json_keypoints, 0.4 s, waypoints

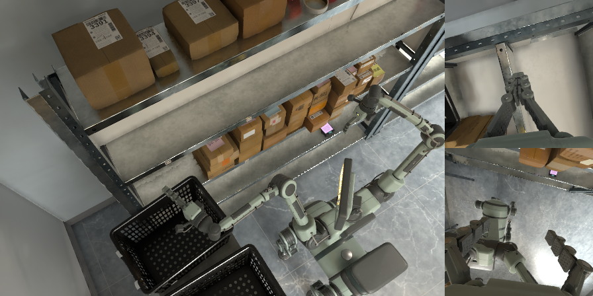R 356 -216 1255, 0 0 -100, 0 -100 0, 116. L 467 678 1401, 95 31 1, 0 -3 100, 0. Camera -77 695 2669, 41 -21 -89, -51 -86 -4
{"right": {"points": [355.8, -215.6, 1375.0, 355.9, -147.5, 1255.0, 355.8, -283.5, 1255.0]}, "left": {"points": [352.6, 640.3, 1400.5, 466.5, 677.8, 1411.5, 466.5, 678.3, 1391.5]}}

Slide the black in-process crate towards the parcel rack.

{"right": {"points": [355.8, -215.4, 1375.1, 356.0, -147.3, 1255.2, 355.8, -283.3, 1255.1]}, "left": {"points": [322.1, 637.3, 1306.4, 437.1, 652.7, 1274.0, 430.3, 649.8, 1255.0]}}
